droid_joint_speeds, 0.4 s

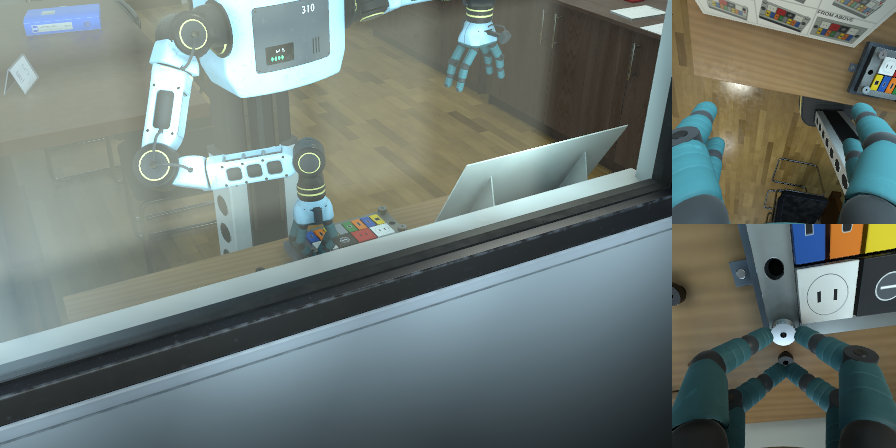R joints 17 33 -54 115 -152 96 166, 351 -120 63, 8 -3 -100, 32 95 0, 16, tips 18 -16 131, 19 16 131, -19 8 128, -19 -5 128. L joints 117 98 -103 133 -83 103 -54, 322 361 337, 0 0 -100, 0 -100 0, 112, tips 19 66 131, 19 -66 131, -19 -66 131, -19 66 131. Torso joints 788. Base. Camera 1538 -896 966, -71 49 -51, 59 81 -3

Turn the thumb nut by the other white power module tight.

[0.23, 0.12, -0.24, 0.00, 0.20, -0.18, -0.99, 0.77, 0.000, -0.018, -0.001, 0.000, 0.017, -0.001, 0.000, 0.016, -0.001, 0.000, -0.014, 0.003, 0.00, -0.01, 0.00, -0.01, 0.00, 0.00, 0.00, 0.00, 0.000, 0.000, 0.000, 0.000, 0.000, 0.000, 0.000, 0.000, 0.000, 0.000, 0.000, 0.000, 0.000, 0.000, 0.000, 0.000]
